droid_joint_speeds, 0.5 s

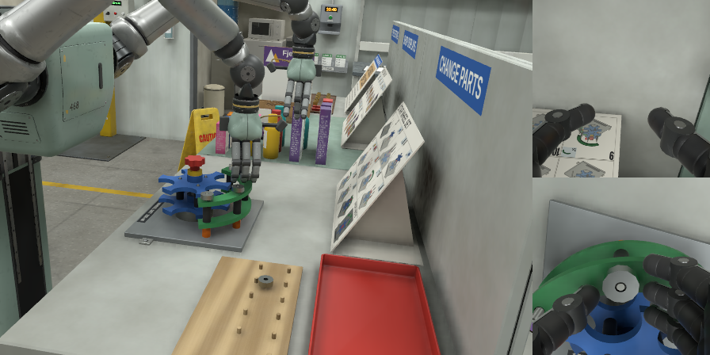R joints 134 -5 -131 97 -40 38 -96, 494 45 117, 0 0 -100, 33 -94 0, 33, tips 0 -26 145, 23 25 146, 0 25 146, -23 25 146. L joints 136 33 -139 83 -75 40 39, 588 327 214, 0 -1 -100, 0 100 -1, 41, tips 0 30 145, 23 -102 129, 0 -28 146, -23 -100 131. Torso joints 673. Base. Camera 704 -1021 495, -13 93 -34, 98 16 6

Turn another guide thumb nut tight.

[0.00, 0.00, -0.02, 0.00, 0.02, 0.00, -0.54, 0.96, 0.000, 0.026, -0.008, 0.000, -0.014, -0.003, 0.000, -0.016, -0.005, 0.000, -0.015, -0.003, 0.00, 0.00, 0.00, 0.00, 0.00, 0.00, 0.00, 0.67, 0.000, 0.000, 0.000, 0.000, 0.000, 0.000, 0.000, 0.000, 0.000, 0.000, 0.000, 0.000, 0.001, 0.000, 0.000, 0.000]
